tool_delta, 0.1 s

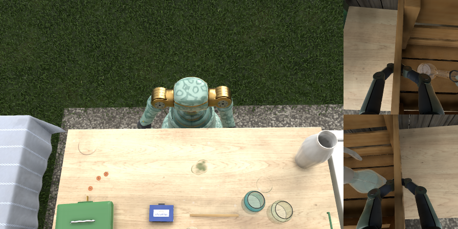R -137 1940 416, -1 72 -69, -100 0 2, 0, tips 0 -7 96, 0 -3 94. L 252 1942 344, -1 82 -57, -100 0 1, 0, tips 0 -1 93, 0 -3 96. Camera 2382, -6 91 41, 100 7 0

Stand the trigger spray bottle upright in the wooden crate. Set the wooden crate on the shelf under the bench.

R497501501500500500500t500533468i500469455 L499499501500500500500t500474473i500536448
